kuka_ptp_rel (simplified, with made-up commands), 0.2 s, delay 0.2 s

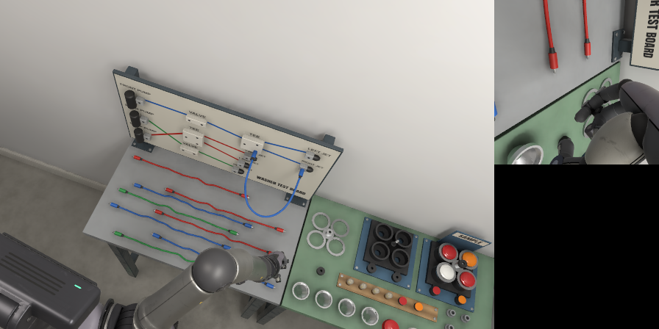R joints 152 29 -46 117 -11 13 -53, 320 -523 101, -27 -54 -80, 96 -5 -29, 13, tips 14 21 90, 14 58 91, 5 36 63, -8 34 55. Torso joints 845. Base. Camera 4 -310 1443, 45 -3 -89, 15 -98 11

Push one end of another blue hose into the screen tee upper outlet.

PTP_REL {A1 0.36, A2 3.81, A3 -0.08, A4 1.38, A5 -0.69, A6 6.04, A7 0.61}
